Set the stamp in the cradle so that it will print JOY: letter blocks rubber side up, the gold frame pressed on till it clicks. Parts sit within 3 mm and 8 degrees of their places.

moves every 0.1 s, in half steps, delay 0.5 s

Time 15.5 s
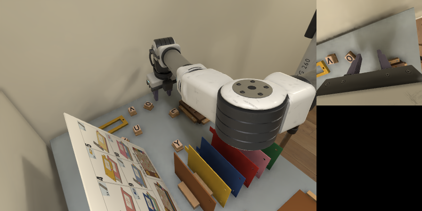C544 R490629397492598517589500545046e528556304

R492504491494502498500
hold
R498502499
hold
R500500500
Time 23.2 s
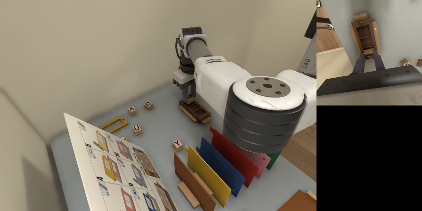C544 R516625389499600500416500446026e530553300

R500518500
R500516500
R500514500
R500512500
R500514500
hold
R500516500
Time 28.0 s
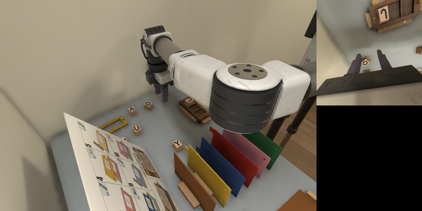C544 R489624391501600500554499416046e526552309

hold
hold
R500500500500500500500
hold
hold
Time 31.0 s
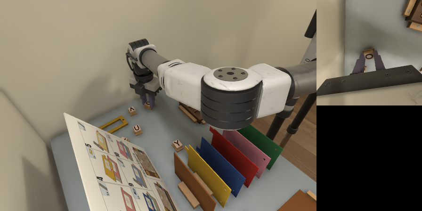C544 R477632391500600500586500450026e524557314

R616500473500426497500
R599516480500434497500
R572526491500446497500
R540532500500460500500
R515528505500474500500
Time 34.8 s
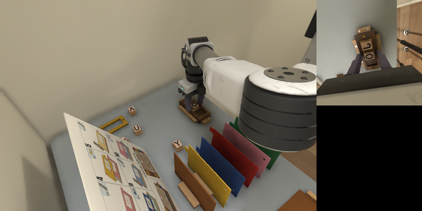C544 R520630382500600500584500554046e533546296

R498464472500558500500
R487474454500574500500
R473484437500584500500
R462498419500592500500
R455506408500596500500
R452514406500594500500
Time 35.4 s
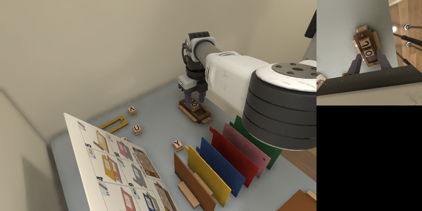C544 R521625381500600500592500539046e535544295

R452518408500590500500
R456522417500580500500
R464522429500564500500
R474516448499546502500
R483510467499530502500
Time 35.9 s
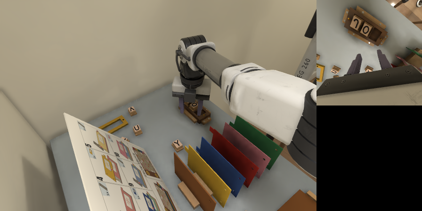C544 R514622364500600500595500467046e545544281

R490506484500516500500
R497504492500508500500
hold
R500500500
hold
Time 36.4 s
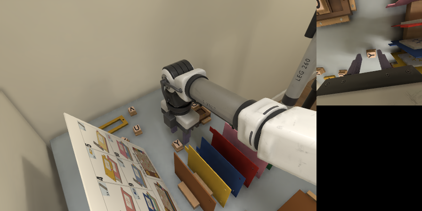C544 R504627345500600500558500418046e555549272

hold
hold
R499506502
R496514502500502500500
R496522502
R499526502
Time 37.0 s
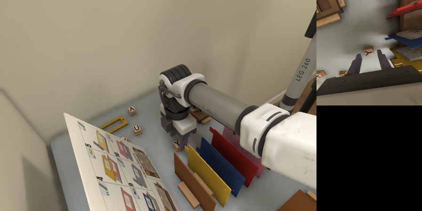C544 R503628342500600500551500414046e555550271

R500522500
R500518500
hold
R500504500
hold
hold
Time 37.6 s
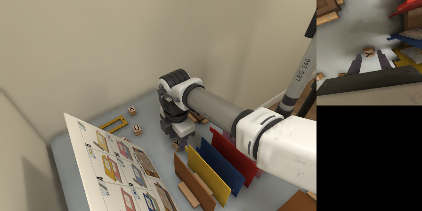C544 R502631343500600500550500413046e554552272

hold
R500500500500500500460
R500500500500500500460
R500500500500500500460
hold
hold
R500500500500500500468
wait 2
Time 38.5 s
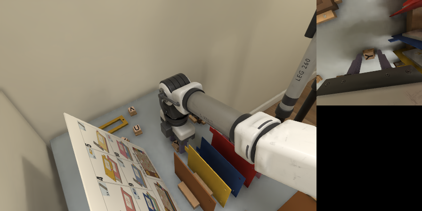C544 R502634343500600500550500413046e554553272

R500492503500494500500
R503480508500486500500
R508470515500470500500
R516464524500454500500
R524462537500438500500
R532466549500424500500
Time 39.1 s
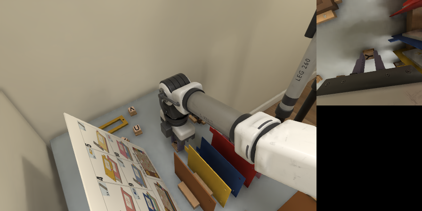C544 R502634343500600500550500413026e554553272

R540474558498412499500
R544480565498406499500
R549488569501404498500
R549496569501406498500
R547502565500414500500
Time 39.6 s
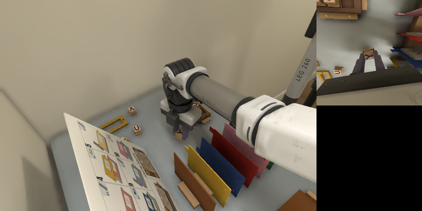C544 R506626349500600500578500438026e553548273

R541510559500424500500
R535514549500438500500e470506532
R527518536501456498500
R517516523500474500500
R509512511500486500500
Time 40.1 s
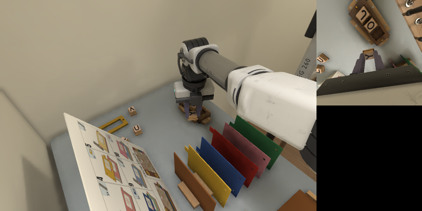C544 R517622366500600500599500514026e546543281

R503506503
hold
hold
hold
hold
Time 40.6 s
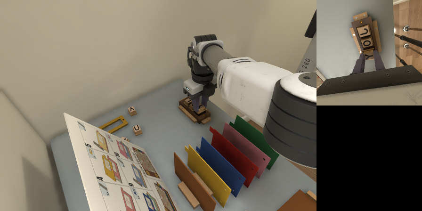C544 R524626375500600500585500552026e539544289

hold
R500506500
R499510502
R499514502
R500512500
R500510500
R500512500
hold
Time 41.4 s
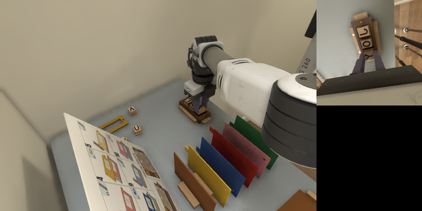C544 R524627376500600500584500553026e539544289

R500512500
hold
hold
R500502500500498500540
R500502500500498500540
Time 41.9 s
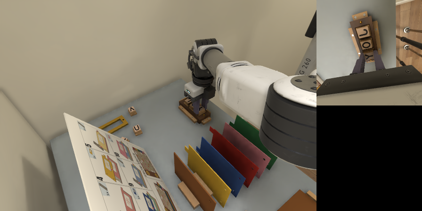C544 R525629376500600500584500554026e538545290

R500502500500500500540
R500500500500500500540
hold
hold
hold
hold
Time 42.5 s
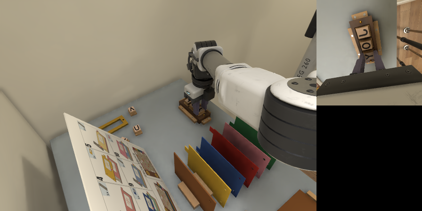C544 R524630376500600500584500554030e538546290

R497494500500506500500
R492482503500514500500
R473468503498526499500
R446456501498536499500
R415454498500546500500
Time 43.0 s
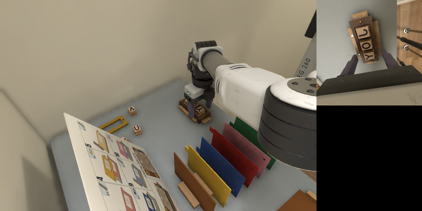C544 R524630376500600500584500554070e538546290

R389466494500554500500
R372482489500562500500
R359496486500570500500
R354506482502574501500
R354516482502574501500
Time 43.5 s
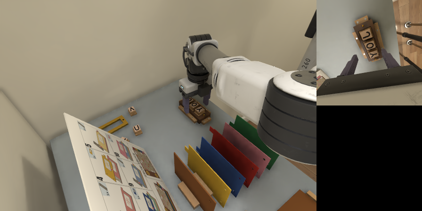C544 R519624376500600499592500540070e538543291

R354524482500574503500
R354528482500572503500
R361530480500566503500
R375528479500560503500
R402524484500550503500
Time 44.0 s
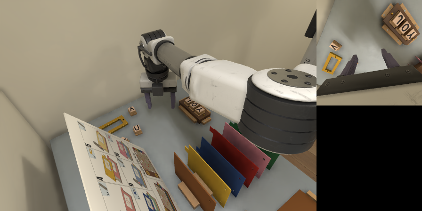C544 R487620373501600500599499486070e533548297

R434518491500538503500
R461514496500524503500
R483510498500514503500
R494506500499506502500
R497502500
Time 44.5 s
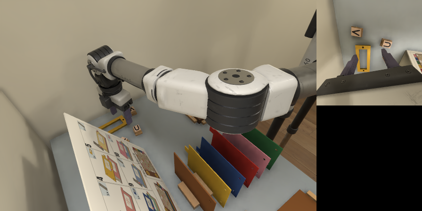C544 R452626368501600500574499433070e524558314

hold
hold
hold
hold
R503506500
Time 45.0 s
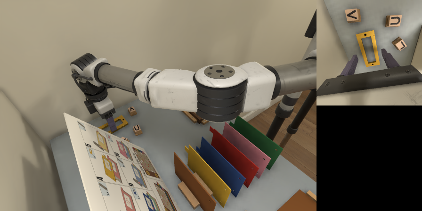C544 R443630366500600500558500419070e521561322

R503512500
R503522500
R500526500
R500526500
R500520500
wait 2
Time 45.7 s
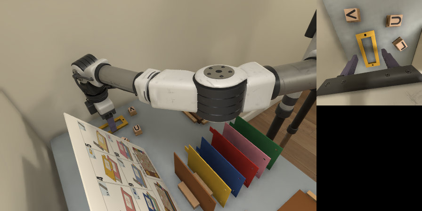C544 R443631366500600500559500419070e521562322

hold
hold
hold
R500500500500500500460
R500500500500500500460
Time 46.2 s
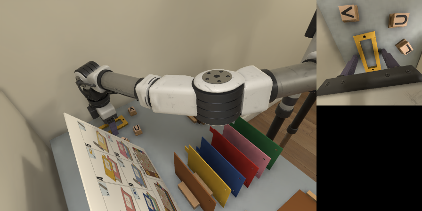C544 R443636366500600500559500419070e521564323

R500500500500500500460
hold
R500500500500500500460
R500500500500500500490
R503494500500496500490
R510482498502486501490
R527464499502474501500
R551444505500462500500
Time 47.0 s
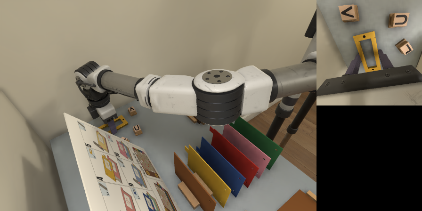C544 R443636366500600500559500419052e521564323

R580438511500452497500
R602446517500442497500
R622462521501436498500
R635476527501432498500
R644488529500428497500
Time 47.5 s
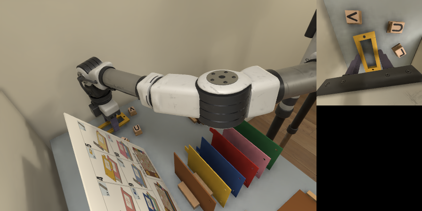C544 R446631366499600500568501427051e522562319

R647498532500426497500
R644506532500428497500
R638512533500430497500
R625514529500436497500
R611514525501444498500
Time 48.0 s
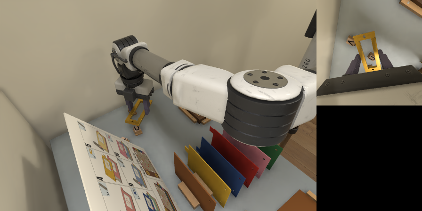C544 R475621372499600500596501472051e529551302

R586514519501452498500
R559512514501464498500
R535508509498476499500
R519504506500486500500
R509502502
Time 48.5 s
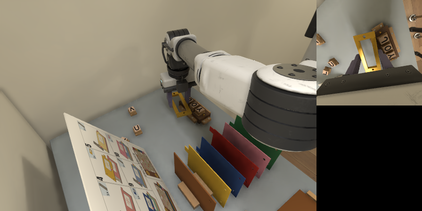C544 R508623380499600500595501531051e534544295

hold
hold
hold
hold
hold
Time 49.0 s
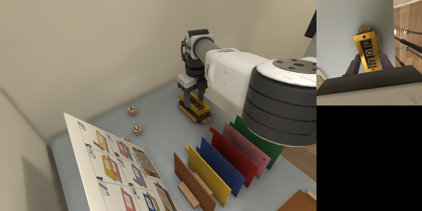C544 R520625382499600500585501553051e534543296

R500504500500498500500
R502508501
R500512503
R499514502
R500512500
R500512500
R500510500
R500508500
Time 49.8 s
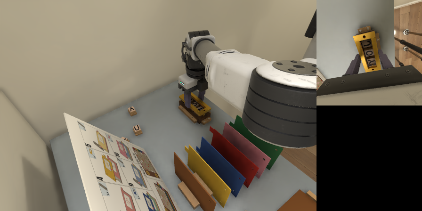C544 R520626382499600500584500554051e534543296

R500504500
R500504500
hold
hold
R500506500
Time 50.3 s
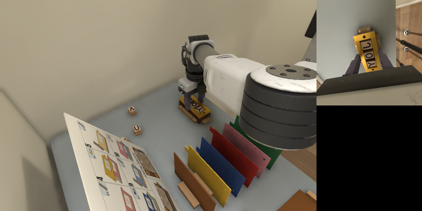C544 R520629382499600500584500554051e534545296

R500512500
R500520500
R500526500
R500532500
R500536500
R500536500
R500534500500498497500
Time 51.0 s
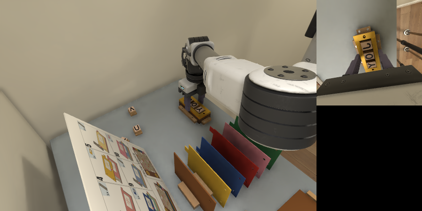C544 R520630382499600500584501554051e533546296

hold
hold
R500524500
R500516500
R500508500
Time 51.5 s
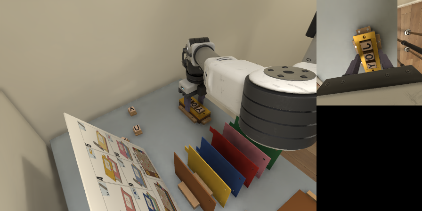C544 R520631382499600500584501554051e533546297

R500502500
R500498500
R500494500
hold
hold
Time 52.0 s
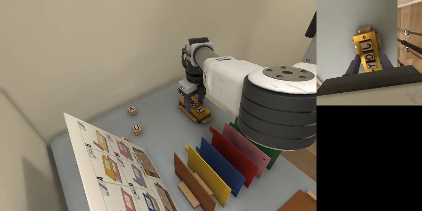C544 R520631382499600500584501554051e533546297

hold
hold
hold
R500502500
R500504500
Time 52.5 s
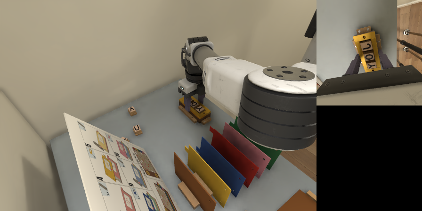C544 R520630382500600500584500555051e533546297

R500504500
R500502500
R500502500
hold
hold
R500502500500500500529
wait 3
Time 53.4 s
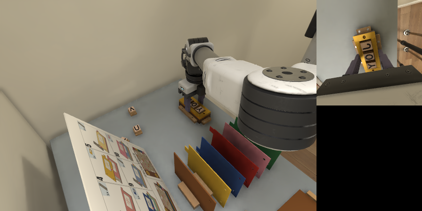C544 R520631382500600500584500554051e533546296

hold
hold
R500492500
R500480500
R500460500
R500438500
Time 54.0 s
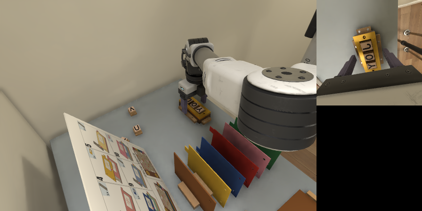C544 R520631382499600500584500554080e533546297

R500422500
R501416498
R500426500
R500446500
R500466500
R500482500498502499500
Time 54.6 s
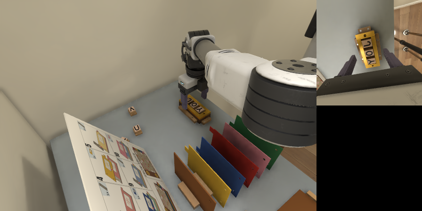C544 R520623382499600500584500555080e535542296

R500492500
hold
hold
hold
hold
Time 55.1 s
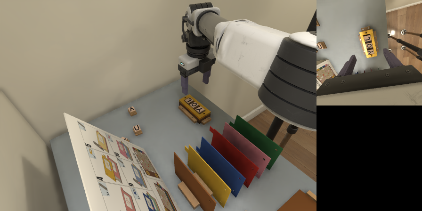C544 R520607382499600500584500555080e538534294

hold
hold
hold
hold
hold
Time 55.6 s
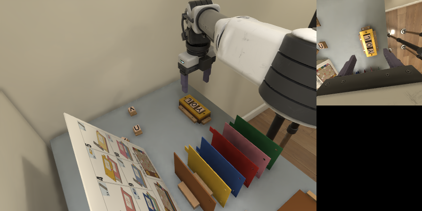C544 R520606382500600500584500554080e538534295

hold
hold
hold
hold
hold
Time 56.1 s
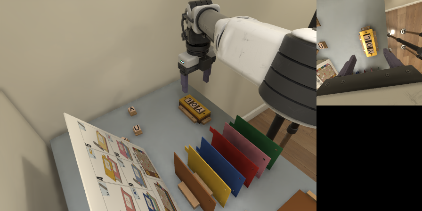C544 R520606382500600500584500554080e538534295

done
